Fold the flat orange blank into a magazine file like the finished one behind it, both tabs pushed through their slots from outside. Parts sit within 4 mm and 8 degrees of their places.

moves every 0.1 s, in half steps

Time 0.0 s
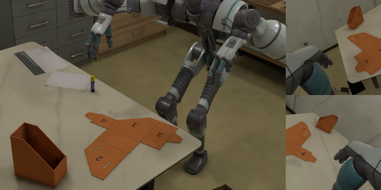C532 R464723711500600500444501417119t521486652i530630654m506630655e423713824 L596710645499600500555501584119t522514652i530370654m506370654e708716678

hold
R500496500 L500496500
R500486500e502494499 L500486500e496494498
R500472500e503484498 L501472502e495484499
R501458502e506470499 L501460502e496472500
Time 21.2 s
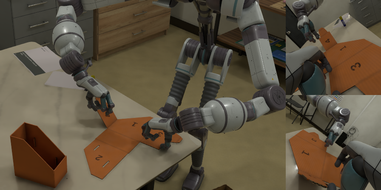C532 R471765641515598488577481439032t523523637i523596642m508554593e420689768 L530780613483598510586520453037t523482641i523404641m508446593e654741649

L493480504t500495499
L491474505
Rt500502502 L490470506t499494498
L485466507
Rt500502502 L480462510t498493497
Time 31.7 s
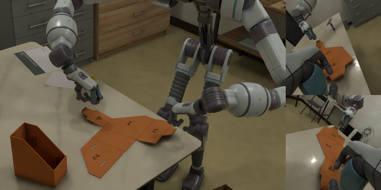C532 R455769665507600496587492451016t524532634i526583635m509554593e418685783 L556768623492600505587509451016t524468633i525417636m508446593e680731652

R487524501506500510500 L492522507498496497500t501497499i501504499m500500499
R481538500508498516500 L488534512497494495500t500499500i500502500m500500501
R479546501508498516500 L487540513496494493500t500499499i500502499m500500501
R479548501509498515500e502502476 L487544513497496495500t501494498i501506498m500500498
R483554503508500514500e502504476 L487550513498496497500t500500501i500501500m500499500
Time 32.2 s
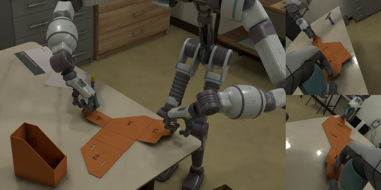C532 R450780666495600503588506452016t524532634i526583635m509554593e418686778 L554777626497600502589504454009t525463632i526422634m508446592e678734654

R489548502505500509500 L490546511499496498500t500500501
R494538501503500505500 L493538509t500495499i501505499m500500499
R497522499 L494522506499498503500t501488495i502511495m500501496
Ri499501501 L491512505500500504500t500499500i500498501m500500501
Ri499502502 L487504506500500500500t499505502i498492503
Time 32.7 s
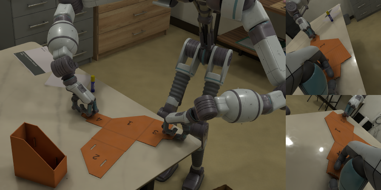C532 R449785666492600504588509453015t524533634i526581633m509554593e419688775 L552784628496600502590505456004t525459631i527425633m508446591e677738656

Ri499503503 L485500507496500493500t499507503i498492503
L486496504493500488500t500504502
Ri499504504 L489494502491500485500
L488496503492500484500
Ri498505504 L489496504493500485500
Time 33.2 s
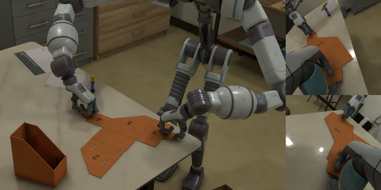C532 R449785666492600504588509453015t524533634i526582634m509554593e419688775 L550783629507600496589492456013t525466635i526420635m508445593e672737653

L487498506t499499499
L487498506500500500500t499498499
Ri498506504 L486502504506500510500
L488504503512500523500t500496498
L490506503516500530500t500494497
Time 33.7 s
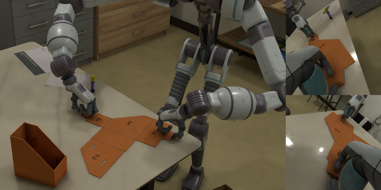C532 R449785666493600504588509453015t524533634i526582634m509554593e419688775 L547783630499600500590501456015t524468635i526420635m508445593e672739654

Ri498507505 L493510504517500532500
L494510501514500524500t500493497
Ri498508505 L496508498508500514500t500496499
Ri498508504
hold
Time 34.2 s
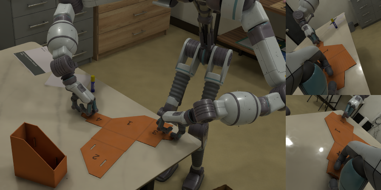C532 R448785666493600504588508453016t524533634i526582635m509554593e419688776 L546783631485599508588517456008t524461631i526420635m508445593e675741659

Lt500500501
Ri498509504 Lt500501502
hold
Lt500502502
Lt500502502
Lt500503503
Ri498509505
Lt500504503
Ri498510505
hold
Lt499505503
hold
R500508500 L499506498498500497500t499506503
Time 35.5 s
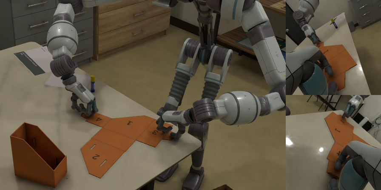C532 R448785666493600504588509453016t524533634i526583635m509554593e419688776 L546783631485599508588517456009t524462633i526420635m508445593e675741659

R502496499i497511505 L497502499493500488500
R500478500i498510504 L497500499491500482500t500507503i500499500
R499460498 L496496500490500480500t500507502
R498448501496500498500i500499499 L498484501492500484500t500507501i499497500
R501450502493498488500i501493497e496484521 L500464500495502491500
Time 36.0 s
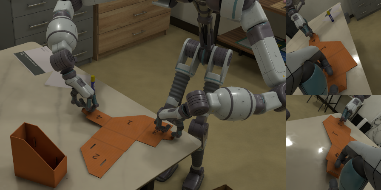C532 R448776666493600503588507453020t524532633i524591639m509554593e418685778 L545781631499600501590501456018t524470635i526418635m508445593e671739654

R499458503490498480500i501492497e497492523 L510450497501502502500i500498500
R499462498488496477500i501494498e500500519 L523444488506504513500t501497498i500499500
R502474499490498480500 L532450483508504514500
R502486499i500499499 L532458483505502509500t500496498
R501500502 L523476488
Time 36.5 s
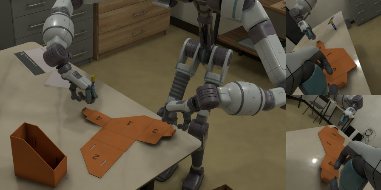C532 R449769666507600496588492454016t524533634i525584636m509554593e418684782 L551768628492600504588509454017t524468633i526417635m508445593e677734653

hold
L501498497
hold
hold
Rt501499501i500501502
Rt501493509i499510512m499501513
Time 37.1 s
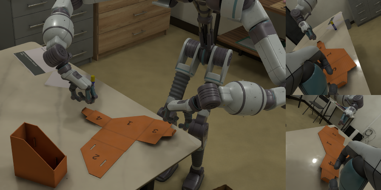C532 R449769666507600496588492454017t524532634i525584636m509554593e418684782 L552767627492600504588509454016t524467633i526417635m508445593e678733653

Rt501476519i501528519m498512538
Rt501463517i502538514m497546555
Rt500464508i505531505m498571544
Rt497478500i504514500m499561521
Ri503506499m500529503
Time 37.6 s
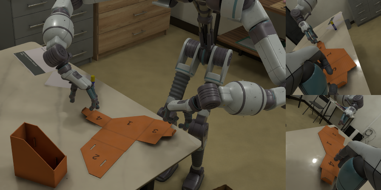C532 R449769666507600496588492454113t524490653i529628654m505619655e418684782 L552768627492600504588509454016t524467633i526417635m508445593e678733653

Rt497496499m500511499
Rm500504500
Rt499502501i500498501m501500500 Lt500501500i500499500
R517498478502500499500t500502501m500499500 L491500493501500502500t500502500i499497500
R544492445506498499500t500504501i499500500 L478496483502500503500t500501500i500499500
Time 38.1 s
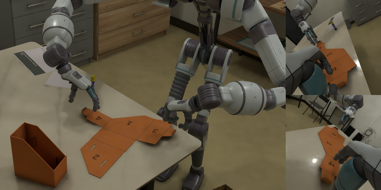C532 R450769665508600496588491454119t521488652i530628654m506628654e418685781 L551767627492600504588509454017t524468633i525415635m508445593e678733652

R565488419510498497500t500503501i500498500m500497500e509510406 L468494475503500505500t500504500i499496500
R571488408512500497500t500503501i500497501m500498500e513508394 L464496471504500507500t500502500i500499500
R570492411512500497500t500513503i500491503m500495501e518508394 L463498473504500507500t500504500i499497500
R571494413511498496500t500503500i500497500m500497500e524510392 L462496476501500506500t500502500i500499500
R571494413511498496500t500501499i500498499m500495500e532510390 L462496476501500506500t500504500i499496500
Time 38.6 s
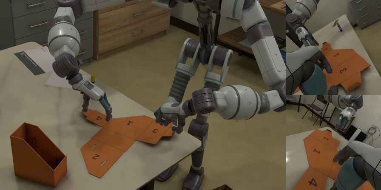C532 R467767643511599506589493454104t521498655i529621656m506623655e422687755 L542766621487599507588515454023t524472633i525412635m508445593e668736649

R570500411513500494500t500498499i500500499m500496500e540512387 L461498474501500506500t500503501i500499500
R569510409515500493500t500502499i500497499m500495500 L459506475503500505500t501503500i500497499
R566524411518498491500t500501500i500499500m500499500 L459514478503500505500t500503504i500497502
R553532429520498490500t500511501i500493501m500496500 L462520483503498505500t500503502i499496502
R531536455516500492500t500501500i500498500m500498500 L469526491t497503504i498495506
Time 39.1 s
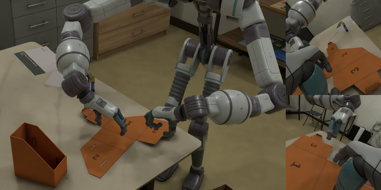C532 R484770622517596522589494455099t521499654i529619655m506618654e435693726 L532768615483598510587520455031t524477636i524407637m508445593e658739648

R512528481510500494500t500504500i500497500e529514459 L480522498t497502503
R502514496t500515501i500490501m500494500 L492508502498500501500t498502503
Rt500501500i500499500m500499500 L499500503t499501502
Rt500494499i500503499m500501500
Rt500491499i500505499m500502500 Lt501501501
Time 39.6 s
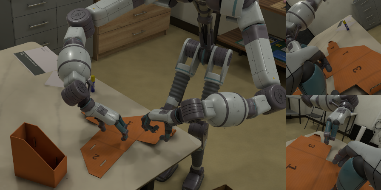C532 R486774620520594526589494454089t521505654i529614655m506615655e439695721 L529771615482598510587521455035t521480640i523403641m508445593e656740648

R500510500501500502500t500493499i500504500m500503500 L498510501t502501500
R499522498t500498500i500501500m500501500 L493524504
R500534500501500502500t500496500i500503500m500503500 L490534506
R500536500501500502500t500499500i500501500m500501500 L491534505
R498530501502500503500t500498500i500502500m500503500 L492524502
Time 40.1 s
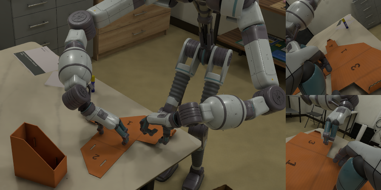C532 R486779620519594527589495454101t521497654i530619655m506618654e441698720 L528777616482598510587521455036t523481640i523403641m508445593e654742649

R498524501 L489512504
R498524501t499499500 L485504507
Rm498503501 L483502506
Rt498499499 L484494505t500499500
R499524503m497504501 L488484503
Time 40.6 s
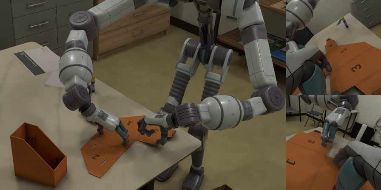C532 R486779620518595526589496455102t523496654i530619655m508617654e442698719 L525778617482598510587520455038t523483641i523403641m508445593e652743650

Rt497499499m497505501 L488474503
L486472504t499496499
Rt497500500m496506502 L481466507t499496498
Rm496507502 L474462511t499495498
Rt497500500 L464458514t499495498
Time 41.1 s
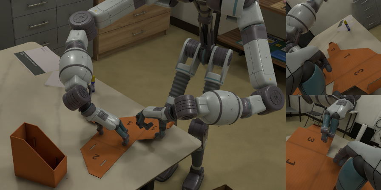C532 R486779620519595526589495455102t522496653i530619655m507617654e441698719 L523769619482598509587520455038t524482640i523403641m508445593e650741647

Rm496508502 L458460519t499495498
Rt497500500 L452464522
R498526501m496509501 L447470525t499496499
Rt496500500 L449484524t499497499
Rt496499500m495509500 L452498522
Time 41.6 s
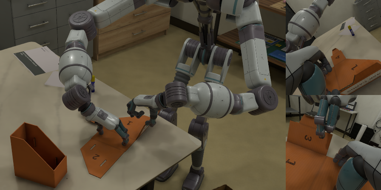C532 R486779620519595526589495455101t522497653i530619655m506618655e441698719 L512759624482598509587520455034t523478639i523403641m508445593e642740645

Rm495510500 L456510517501500502500t499499500
L460518515
L466522513t500501502
Rt496498500 L471516510
L477492509t501500502
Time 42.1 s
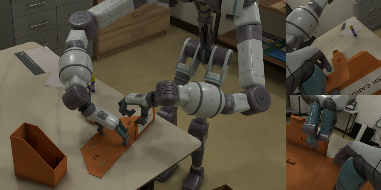C532 R486779620518595526589495455102t522497654i530619655m505620654e441698719 L503762629482598510587520455035t522479639i523403641m508445593e635742646

Rt496497499 L479460508
Rt498498499i500499500m499503500 L482446516500492500500t500499500
Rt499506501i500494501m500498501 L484450531500480500500t500499500
Rt499514501i500489501m500494500 L494474541500470500500t501500499
Rt499515502i500491501 L508490540500464500500e541518522
